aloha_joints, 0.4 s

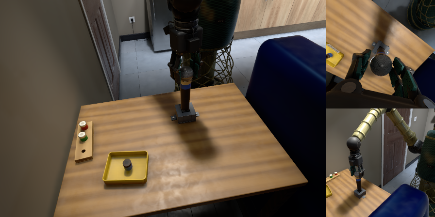R joints 149 23 10 95 -30 -59 -3, 768 -350 204, -1 0 -100, -28 96 0, 60. Torso joints 456. Camera 1285 -481 546, -73 7 -68, 16 99 -7
[2.601, 0.408, 0.166, 1.656, -0.518, -1.036, -0.059, 0.53, 0.456]

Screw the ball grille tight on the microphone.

[2.558, 0.564, 0.347, 1.655, -0.735, -1.140, -0.804, 0.53, 0.455]
